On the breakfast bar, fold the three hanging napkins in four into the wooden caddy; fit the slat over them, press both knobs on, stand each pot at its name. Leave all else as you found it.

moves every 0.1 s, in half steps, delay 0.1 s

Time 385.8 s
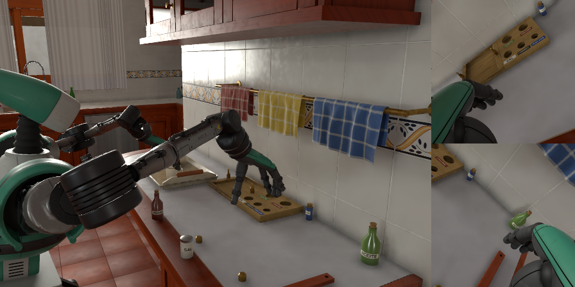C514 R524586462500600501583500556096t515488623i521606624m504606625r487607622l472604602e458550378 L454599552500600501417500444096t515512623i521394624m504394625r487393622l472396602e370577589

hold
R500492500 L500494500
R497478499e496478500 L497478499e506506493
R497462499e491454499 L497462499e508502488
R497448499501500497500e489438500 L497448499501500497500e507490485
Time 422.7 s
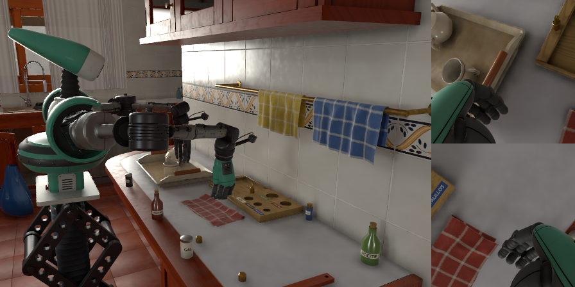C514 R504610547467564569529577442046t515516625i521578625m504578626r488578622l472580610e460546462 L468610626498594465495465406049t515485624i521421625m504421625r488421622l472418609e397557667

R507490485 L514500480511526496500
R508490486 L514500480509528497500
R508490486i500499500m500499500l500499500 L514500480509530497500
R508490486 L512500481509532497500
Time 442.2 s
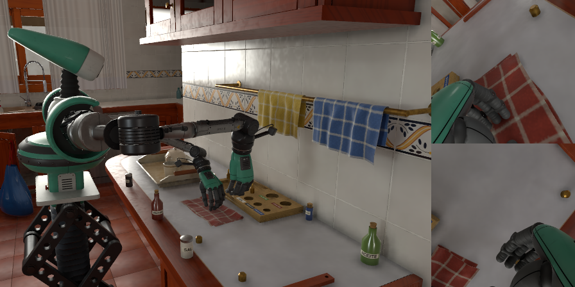C514 R516600527467564569529577442033t515522625i521571625m504571625r488572622l472574610e456546457 L493647587501600498448502585029t515473623i521430625m504428625r487431622l472429609e411579647

Lt500496500i500504500m500502500r500503500l500503500
Lt500505501i500499500m500500501r500498500l500498500
Lt500506501
L500494500t500508501m500499500
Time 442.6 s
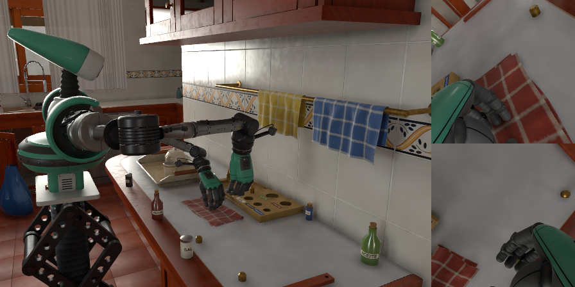C514 R516600527467564569529577442033t515522625i521571625m504571625r488572622l472574610e456546457 L493647587501600498448502585027t515472624i521431625m504429626r487431622l472429609e411579647

L500484500t500509501i500497500m500499499r500497500l500497500
L502478495t500512500i500493500m500493499r500493500l500493500
L504480488501500502500t500502500i500498500m500498500r500498500l500497500
L505486485t500504499i500494500m500494500r500494500l500494500
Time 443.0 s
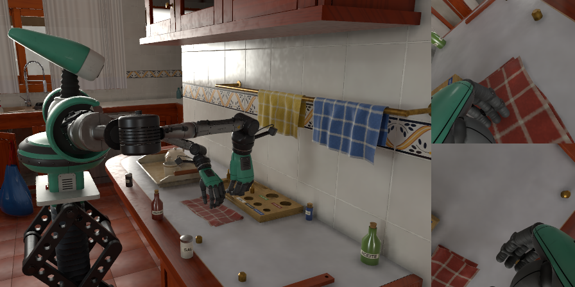C514 R516600527466564569529577442033t515522625i521571625m504571625r488572622l472574610e456546457 L494644586501600498447502585044t515484625i521425625m504425625r487425622l472423609e411578648

L506494487t500501500i500497500m500497500r500497500l500497500
L504498492t500507500i500491500m500491500r500491500l500492500
Lt500511500i500488500m500488500r500488500l500489499
Lt500515500i500484500m500484500r500484500l500486497
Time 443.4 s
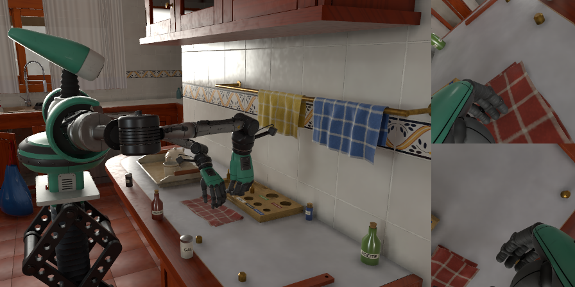C514 R516600527466564569529577442033t515522625i521571625m504571625r488572622l472574610e456546457 L495643584500600499447501585054t515488624i521419625m504419625r487418622l472416609e412578646

Lt500517500i500483500m500483500r500483500l500486495
Lt500518499i500484499m500483500r500484500l500487494
Lm500488500r500491500
Li500495499r500494499
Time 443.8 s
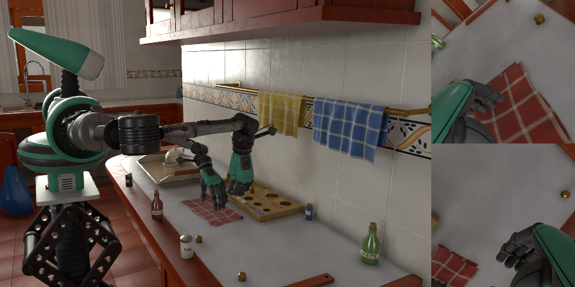C514 R516600527467564569529577442033t515522625i521571625m504571625r488572622l472574610e456546457 L495643584501600499448501585096t515509624i521397625m504397625r487397622l472398604e412578646

hold
hold
Lr500499500
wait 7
L500508500
L500516500
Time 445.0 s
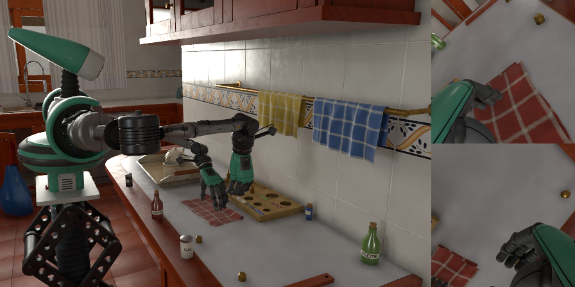C514 R516600527466564569529577442033t515522625i521571625m504571625r488572622l472574610e456546457 L495643584501600499448501585096t515512623i521394624m504394625r487393621l472396602e412578646

L500520500e502502495
L500518500
L500512500
L500510500
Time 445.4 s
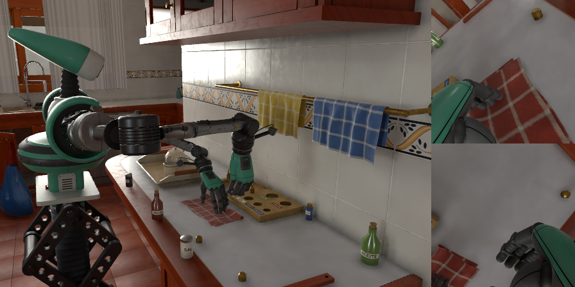C514 R516600527467564569529577442033t515522625i521571625m504571625r488572622l472574610e456546457 L495647584501600499448501585096t515512623i521394624m504394625r487393621l472396602e413578645

hold
hold
hold
Lt500497501i500502501m500503500r500503500l500501501
Lt500496501
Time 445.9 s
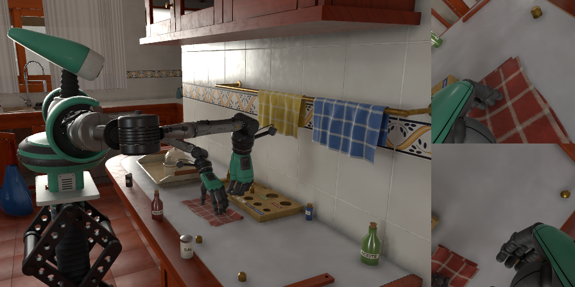C514 R516600527467564569529577442033t515522625i521571625m504571625r488572622l472574610e456546457 L495648584501600499448501585096t515513623i521394624m504394625r487393621l472396602e413579644

Lt500494502i500502501m500503500r500503500
Lt500491502i500503501r500506500l500504502
Lt500484503i500507502m500503500l500505502
Lt500478504i500510503m500505501
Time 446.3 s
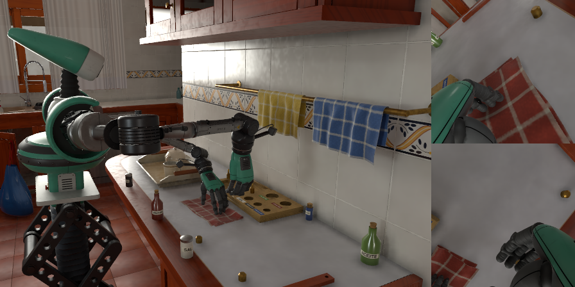C514 R516600527467564569529577442033t515522625i521571625m504571625r488572622l472574610e456546457 L495647584501600499448501585096t515509624i521398625m504396625r487399621l472399604e413579644

Lt500482503i500507502m500504501r500502500l500501501
Lt500506499i500495499m500501500r500497500l501499500
Lt501508498i500495498m500501500r500499500l500499500
Lt501508498i500496498m500501499
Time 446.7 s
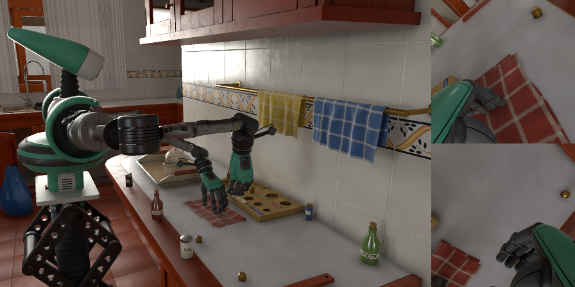C514 R516600527467564569529577442033t515522625i521571625m504571625r488572622l472574610e456546457 L495647584500600499448501585083t514500626i521403627m504400626r487400621l472401605e413578644

Li500498499r500501500
hold
Li500496498
Li500496498
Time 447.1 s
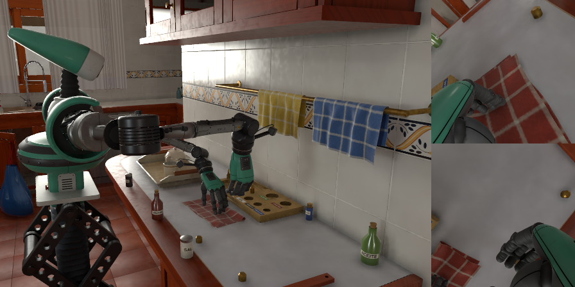C514 R516600527467564569529577442033t515522625i521571625m504571625r488572622l472574610e456546457 L495647584501600499448501585087t514504625i521404627m504402625r487400621l472401605e413579644

Lt501495501i500494499m500502501r500504500l500503501
Lt501486502i500499500m500505501
Lt501474501i500507501m500508500
L498506501t502463499i500516503m500510500l500501501
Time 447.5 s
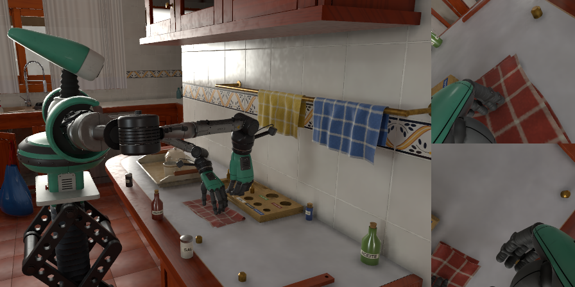C514 R516600527467564569529577442033t515522625i521571625m504571625r488572622l472574610e456546457 L495647584501600499448501585082t514500625i521402627m504405626r487404621l472404606e413579644

Lt502469497m500508499r500502500l500502501
Lt501518498i500494497m500494500r500499500l501500500
Lt500535498i500490496r500499500
Lt500536498i500487495
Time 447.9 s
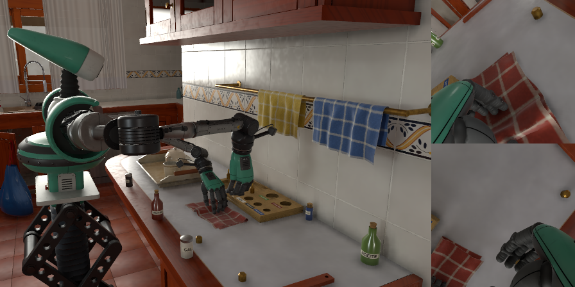C514 R516600527467564569529577442033t515522625i521571625m504571625r488572622l472574610e456546457 L495647584501600499448502585057t515481625i521411628m504409625r487404621l472404607e413579644

Lt501523496i500495498m500498500l500499500
Lt501512497i500499500
L500500500i500502501
Lt500496501
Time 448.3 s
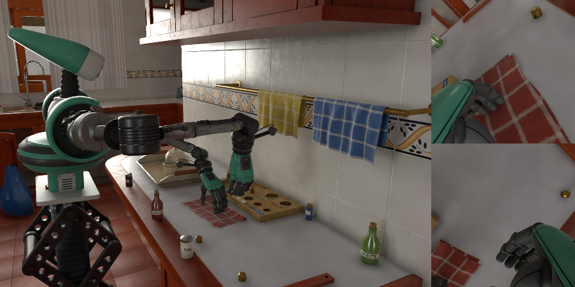C514 R516600527467564569529577442033t515522625i521571625m504571625r488572622l472574610e456546457 L495648584501600499448502585095t516513622i521403625m504404625r487404621l472403606e413579644

Lt500490503
Lt500490503
Lt500493502
Lt500494501
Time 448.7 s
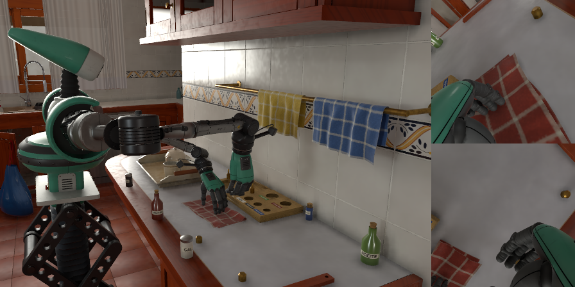C514 R516600527467564569529577442033t515522625i521571625m504571625r488572622l472574610e456546457 L495647584501600499448501585087t515506624i521404625m504404625r487404621l473403606e413579644

hold
Lt500495500
hold
hold
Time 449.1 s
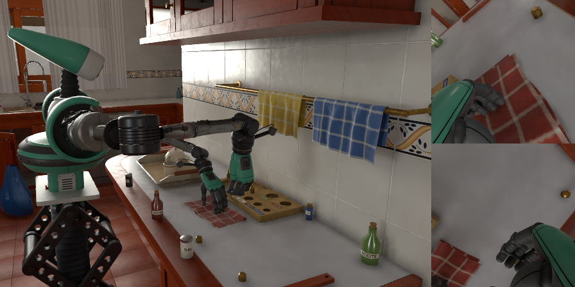C514 R516600527467564569529577442033t515522625i521571625m504571625r488572622l472574610e456546457 L495647584500600499448501585083t515502624i521404625m504404625r487404621l473403606e413579644

hold
L500494500
L500488500500500500500t499500501i500499500m500498500r500498500l500499499
L503486497502500499500t500505501i500496500m500496500r500496500l500497498
L505490492503500501500t500503500i500499500m500499500r500499500l500499499
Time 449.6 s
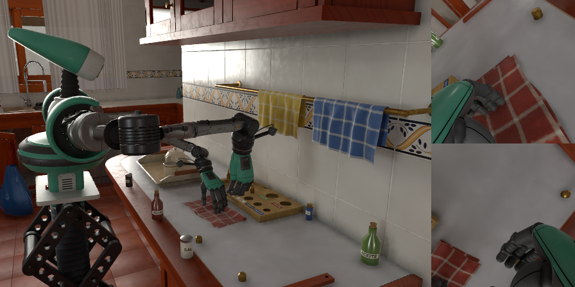C514 R516600527466564569529577442033t515522625i521571625m504571625r488572622l472574610e456546457 L495646584500600499448501585082t515500624i521404625m504404625r487403621l473403606e413578645

L508496488t500507499i500496500m500495500r500495500l499495498
L508502488t500505499i500496500m500495500r500495500
L504510492l500497499
L501514497
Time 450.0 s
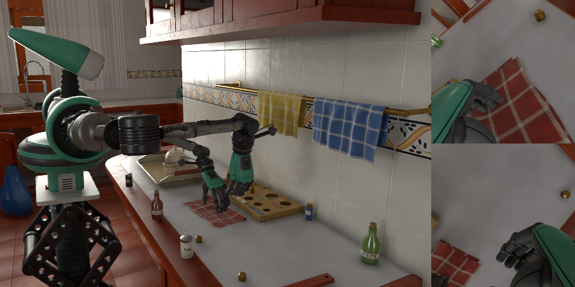C514 R516600527467564569529577442033t515522625i521571625m504571625r488572622l472574610e456546457 L496645582500600500448500585095t515508624i521398625m504398626r487398622l472398604e415578642

L500512500
L500510500
hold
hold
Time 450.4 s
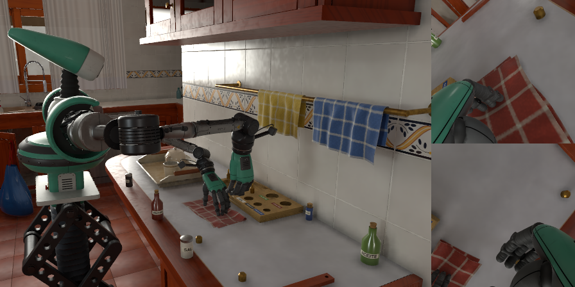C514 R516600527467564569529577442033t515522625i521571625m504571625r488572622l472574610e456546457 L497647582500600500448500585096t515509624i521397625m504397625r487396622l472398603e415579641

hold
Lt500497500i500502500m500503500r500503500l500502501
Lt500494501m500502500r500506500l500504502
Lt500483503i500507502m500505501r500506500l500504502
Lt501474503i500511503m500509501r500505500l500504502
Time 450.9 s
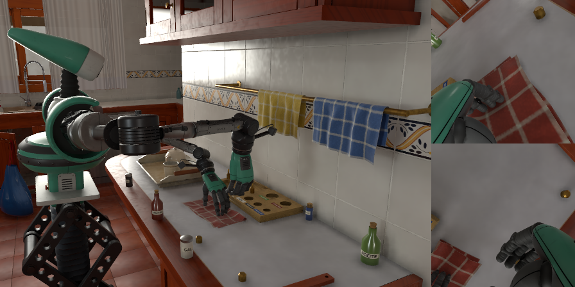C514 R516600527467564569529577442033t515522625i521571625m504571625r488572622l472574610e456546457 L497648582500600500448500585095t515508624i521399625m504397625r487399622l472400604e415579641

Lt501482503i500507502m500507501
Lt501478500i500509501m500506500
Lt502477499i500510501m500505500r500501500
Lt502470496i500513500m500507500
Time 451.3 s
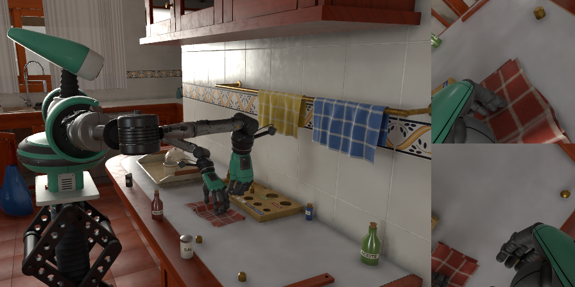C514 R516600527467564569529577442033t515522625i521571625m504571625r488572622l472574610e456546457 L497647582500600501447500585070t514491627i521409628m504405626r487404621l472404606e415579641

Lt503474494i500512498m500508499r500503500l500502501
Lt502477490i500519494m500519498r500507500l500506502
Lt501495496i500513494m500514498r500512500l500511503
Lt500499500i500514496m500518499r500516500l500515502
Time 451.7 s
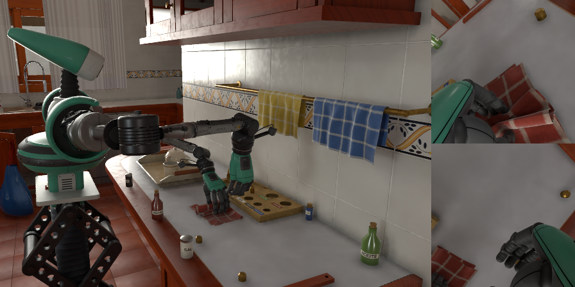C514 R516600527467564569529577442033t515522625i521571625m504571625r488572622l472574610e456546457 L497647581501600500448501585023t517459621i520424628m504417625r487407621l472406607e415579641

Lt499508504i500504500m500510500r500517500l500516501
Lt499509504i500501501m500506501r500518500l500517500
Lm500502501r500514500l500514500
Lt499506502r500509500
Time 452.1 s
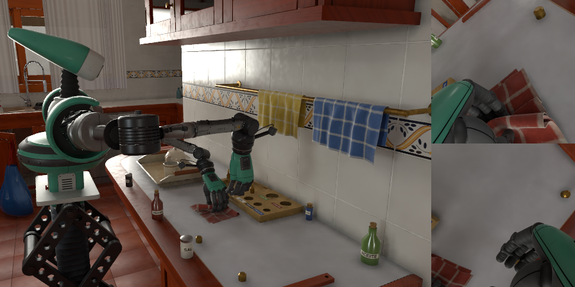C514 R516600527467564569529577442033t515522625i521571625m504571625r488572622l472574610e456546457 L497648581500600500448500585013t516462622i520436624m504433624r487428622l472426610e415579641

Lt499504501i500498501r500505500
Lt499504501l500502500
hold
Lr500501500l500502500
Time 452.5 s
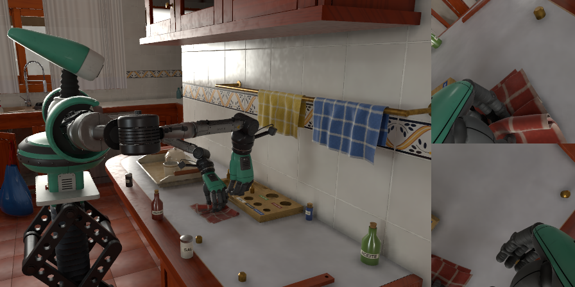C514 R516600527467564569529577442033t515522625i521571625m504571625r488572622l472574610e456546457 L497647581500600500448500585018t515467623i520435625m504434625r487438622l472435610e415579641

Lt500496499i500502500m500502500
L499504503t502484495i500508498m500506499
L499502503t503472488i500515495m500509497r500501500
Lt504471485i500517494m500510497r500502500l500501500
Lt503476487i500516494m500509497r500503500l500502500
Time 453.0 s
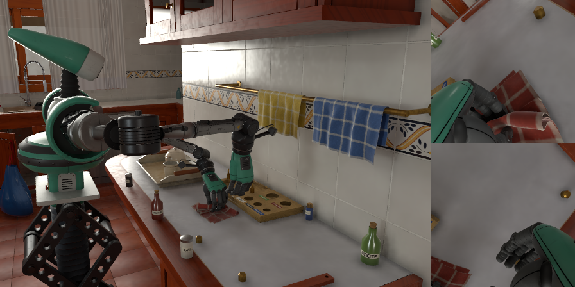C514 R516600527466564569529577442033t515522625i521571625m504571625r488572622l472574610e456546457 L497647582500600500448500585002t517456620i521440624m504439624r487438622l472437610e415579641

Li499516494
Li499517494m501509497r500503500l501503500
Lt503476487i498518493
Lm501509497r500502500
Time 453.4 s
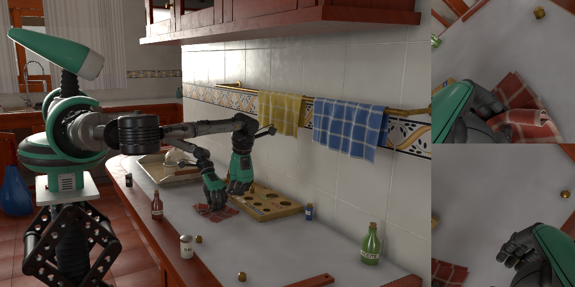C514 R516600527467564569529577442033t515522625i521571625m504571625r488572622l472574610e456546457 L497647582500600500448500585000t517455620i521439624m504440624r487441622l472440610e415579641

Li499519493r500502500l500502500
Lt503475487m500509497
L498500501m500510496r500502500
L498496501t502475486i498520492l500501500
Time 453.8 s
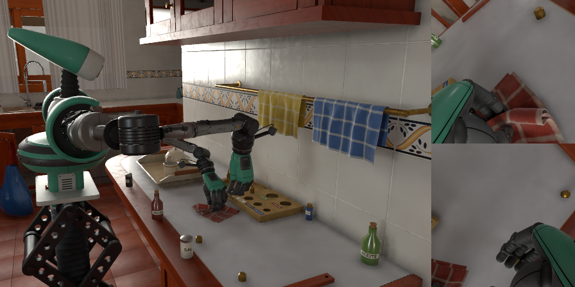C514 R516600527467564569529577442033t515522625i521571625m504571625r488572622l472574610e456546457 L497647582500600500448500585000t518454621i522439625m504441625r487443622l473442610e415579641

L498486501t502474485i498521491m501511495r500503499l500502500
L500472500
L500464500
L500462500m500510496
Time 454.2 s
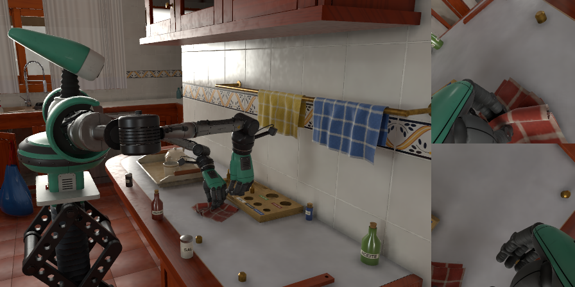C514 R517600527466564569529577442033t515522625i521571625m504571625r488572622l472574610e456546457 L497643582500600500448500585000t517454621i520438625m505442625r487445621l472444610e415577642

L500464500
L500464500i500522492e503476507
L500464500
L500464500
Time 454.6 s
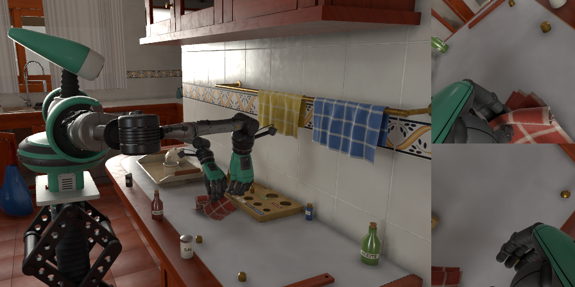C514 R516600527467564569529577442033t515522625i521571625m504571625r488572622l472574610e456546457 L497636582500600500447500585000t518455621i523439625m504442625r487445621l473444610e415574644

L498464501t502472484i496522491m500511495r500501500l500501500
L498464501r500502500
L500464500
L499466498
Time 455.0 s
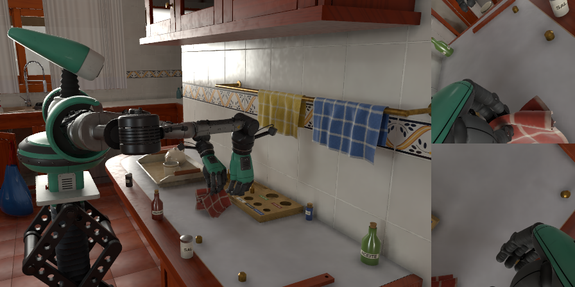C514 R516600527466564569529577442033t515522625i521571625m504571625r488572622l472574610e456546457 L497629582500600500447500585000t518455621i523439626m503442625r487446622l472445610e415570646

L500464500
L500464500
L500472500m502511495
L498482501
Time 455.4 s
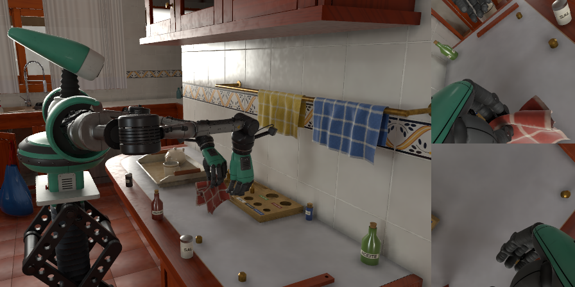C514 R516600527466564569529577442033t515522625i521571625m504571625r488572622l472574610e456546457 L497621582500600500447500585000t518454621i522439626m503442625r487447622l472445610e415567647

L498490501
L500494500500502500500
hold
hold
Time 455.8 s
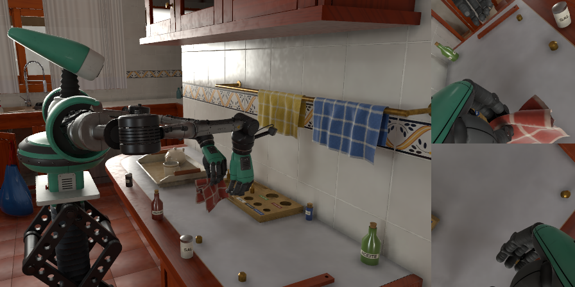C514 R516600527466564569529577442033t515522625i521571625m504571625r488572622l472574610e456546457 L497619582500600500448500585000t518454621i522439626m504442625r487447622l472445610e415566647

hold
hold
hold
L499500498
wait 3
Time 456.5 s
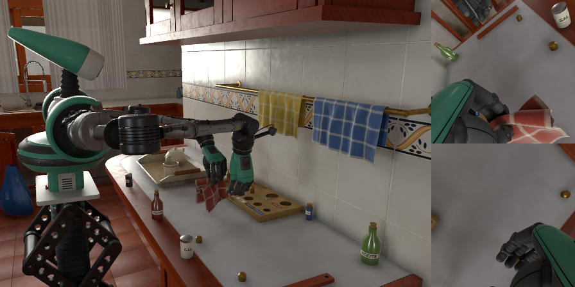C514 R516600527467564569529577442033t515522625i521571625m504571625r488572622l472574610e456546457 L497620581500600500448500585000t518454621i522439626m504442625r487447622l472445610e415566647

L498500501
hold
hold
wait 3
L500504500
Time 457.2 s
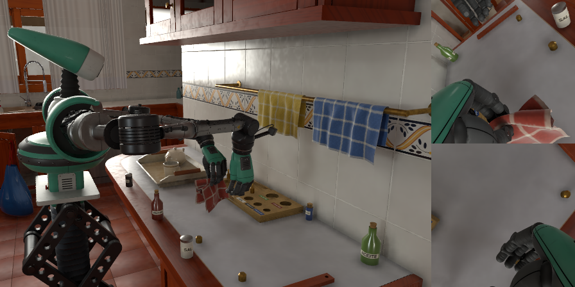C514 R516600527466564569529577442033t515522625i521571625m504571625r488572622l472574610e456546457 L496620582500600500448500585000t518454621i522439626m504442625r487447622l472445610e415566647

L500510500
L500522500e500500500
L500532500e501508497
L500538500
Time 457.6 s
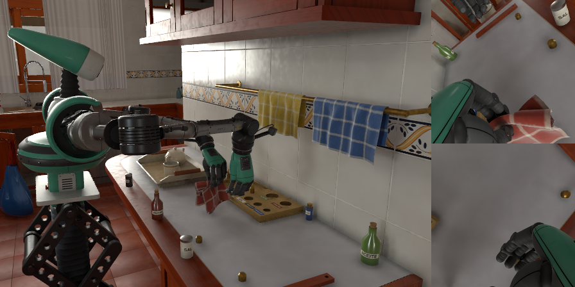C514 R516600527466564569529577442033t515522625i521571625m504571625r488572622l472574610e456546457 L496623582500600500448500585000t518454621i522439626m504442625r487447622l472445610e415566647

L500538500
L499538498
L500536496
L503536490
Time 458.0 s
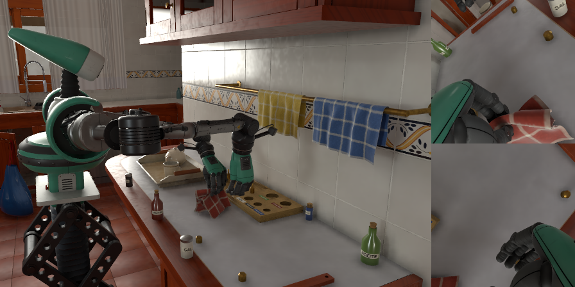C514 R516600527467564569529577442033t515522625i521571625m504571625r488572622l472574610e456546457 L496631581500600500448500586000t518454621i522439626m504442625r487447622l472445610e415570645

L504536488
L504536488
L505536490
L505536490
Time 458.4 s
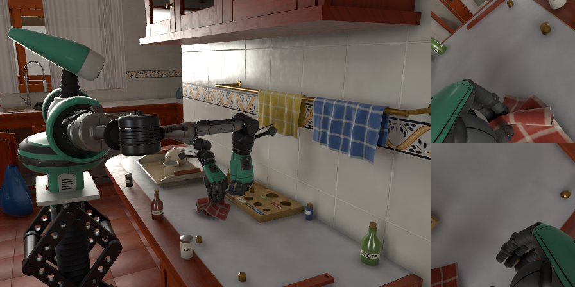C514 R516600527467564569529577442033t515522625i521571625m504571625r488572622l472574610e456546457 L497639579500600500448500586000t518454621i522439626m504442625r487447622l472445610e416574642

L504534492
L502526495
L500516496
L501508497
